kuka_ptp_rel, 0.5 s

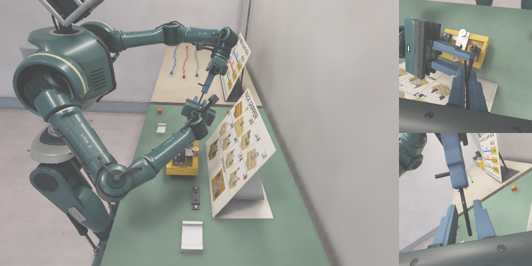R joints 44 34 -52 99 -53 41 -48, 464 29 233, 5 100 -4, 93 -6 -37, 24. L joints 94 25 -84 71 -55 94 -130, 481 52 270, -37 -42 -83, -9 90 -42, 4. Torso joints 421. Base. Camera 435 -957 705, 3 85 -53, 100 -1 5

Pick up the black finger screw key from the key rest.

R: PTP_REL {A1 -3.39, A2 6.90, A3 3.93, A4 2.63, A5 5.33, A6 3.89, A7 -3.63}
L: PTP_REL {A1 -0.11, A2 0.03, A3 -0.05, A4 0.09, A5 -0.08, A6 -0.13, A7 -0.03}
L: GRIP(0.1)
SET_torso({t1 1.3})
